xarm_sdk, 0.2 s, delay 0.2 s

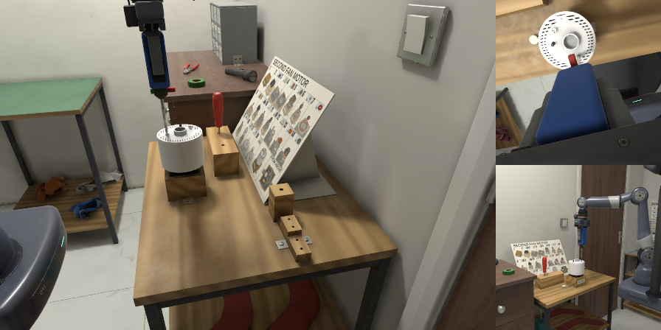R 406 233 322, 0 0 -100, 7 -100 0, 42. Base. Camera 435 -463 468, 20 85 -50, 97 -23 -1
arm.set_servo_cartesian([406.2, 233.0, 322.3, -179.8, 0.2, 3.8])
arm.set_gripper_position(324)
base.move(0.0, 0.0, 0.0)

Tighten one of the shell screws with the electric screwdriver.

arm.set_servo_cartesian([405.6, 231.8, 317.8, -179.9, 0.2, 3.8])
arm.set_gripper_position(246)
base.move(0.0, 0.2, 0.0)
